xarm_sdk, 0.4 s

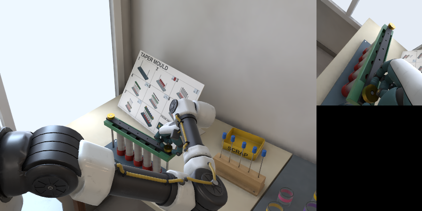R 430 -453 948, -1 0 -100, 72 70 -1, 18, tips 17 24 107, 17 69 107, 7 44 74, -10 41 66, -21 39 60. Base. Camera -426 -314 1729, 82 -10 -56, -11 -99 1
arm.set_servo_cartesian([430.4, -452.6, 947.6, -179.5, -0.2, 134.2])
arm.set_gripper_position(158)
arm.move_thumb(17.3, 23.8, 106.9)
arm.move_index(17.5, 69.3, 107.5)
arm.move_middle(6.6, 43.9, 74.5)
arm.move_ring(-9.8, 40.6, 65.7)
arm.move_little(-21.1, 38.8, 59.7)
base.move(0.0, 0.0, 0.0)

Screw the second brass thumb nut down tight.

arm.set_servo_cartesian([432.5, -450.6, 947.9, -179.9, -0.3, 167.1])
arm.set_gripper_position(75)
arm.move_thumb(17.3, 28.9, 106.3)
arm.move_index(17.4, 63.7, 107.6)
arm.move_middle(6.6, 44.0, 74.5)
arm.move_ring(-9.8, 40.6, 65.1)
arm.move_little(-20.8, 38.7, 59.8)
